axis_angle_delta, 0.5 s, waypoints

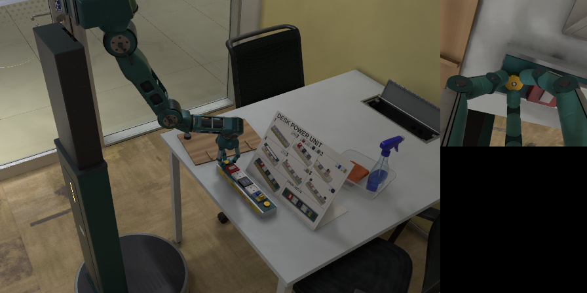R 456 -93 55, -1 0 -100, -24 -97 0, 17, tips 0 -16 151, 15 9 152, -15 9 152. Base. Camera -441 -1307 1323, 45 64 -62, 83 -56 2

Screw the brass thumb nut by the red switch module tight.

position: 0.0 0.0 0.1; rotation: -0.09 -0.12 -0.99 0.3; gripper: 2.4; thumb: 0.0 -0.4 0.0; index: 0.3 0.2 0.0; middle: -0.3 0.2 0.0
base: 0.0 0.0 0.0
